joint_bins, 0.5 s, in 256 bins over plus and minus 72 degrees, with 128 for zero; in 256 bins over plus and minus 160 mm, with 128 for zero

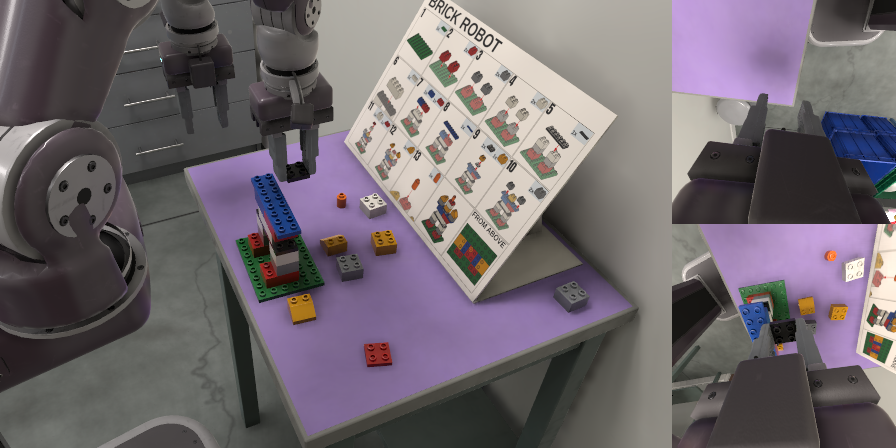R joints -28 37 1 119 -1 23 -49, 383 -19 146, 1 0 -100, 98 -20 1, 31. L joints -4 12 36 117 1 15 -100, 338 168 134, 0 0 -100, -97 22 0, 41. Torso joints 750. Base. Camera 40 -610 649, 43 61 -67, 83 -56 2

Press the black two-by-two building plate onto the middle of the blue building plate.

127 120 133 142 128 117 130 0 128 128 128 128 128 128 128 112 128 128 128 128
